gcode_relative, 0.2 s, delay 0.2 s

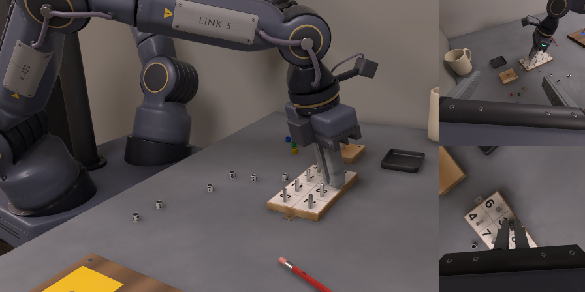R 568 46 28, 12 23 -97, 90 -44 0, 9. L 358 240 215, 81 -34 -47, -43 -90 -10, 110. Camera 858 -542 318, -62 71 -34, 76 64 -6

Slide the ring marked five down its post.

T1 G91 G1 X-0.4 Y-0.3 Z3.4 A0.0 B0.0 C0.0 S22.0
